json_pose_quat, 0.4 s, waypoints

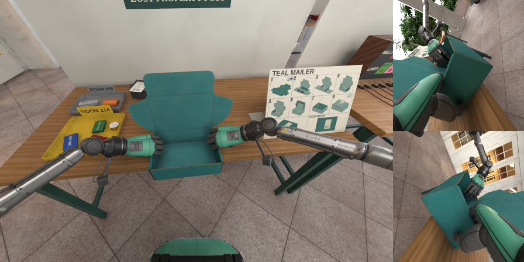R 491 -79 817, 43 29 -86, -25 95 19, 3, tips 15 41 122, 25 58 125, 3 58 124, -13 59 121, -28 61 109. L 462 171 807, 50 -13 -86, -1 99 -16, 4, tips 12 -40 122, 21 -59 125, 4 -59 125, -12 -60 122, -28 -63 109. Base. Head 0 39. Camera 142 0 1280, 68 0 -73, 0 -100 0
{"right": {"position": [0.491, -0.079, 0.817], "rotation": [0.236, -0.099, 0.959, 0.125], "gripper": 0.003, "thumb": [0.015, 0.041, 0.122], "index": [0.025, 0.058, 0.125], "middle": [0.003, 0.058, 0.124], "ring": [-0.013, 0.059, 0.121], "little": [-0.028, 0.061, 0.109]}, "left": {"position": [0.462, 0.171, 0.807], "rotation": [0.256, -0.027, 0.963, -0.076], "gripper": 0.004, "thumb": [0.012, -0.040, 0.122], "index": [0.021, -0.059, 0.125], "middle": [0.004, -0.059, 0.125], "ring": [-0.012, -0.060, 0.122], "little": [-0.028, -0.063, 0.109]}, "base": [0.000, 0.000, 0.000], "head": [0.002, 0.682]}

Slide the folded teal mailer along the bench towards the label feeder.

{"right": {"position": [0.501, -0.088, 0.825], "rotation": [0.230, -0.091, 0.961, 0.124], "gripper": 0.000, "thumb": [0.021, 0.076, 0.101], "index": [0.019, 0.036, 0.115], "middle": [0.004, 0.047, 0.119], "ring": [-0.012, 0.053, 0.119], "little": [-0.027, 0.058, 0.108]}, "left": {"position": [0.479, 0.165, 0.816], "rotation": [0.247, -0.017, 0.966, -0.075], "gripper": 0.000, "thumb": [0.017, -0.052, 0.118], "index": [0.020, -0.049, 0.122], "middle": [0.004, -0.054, 0.124], "ring": [-0.012, -0.058, 0.121], "little": [-0.027, -0.062, 0.109]}}
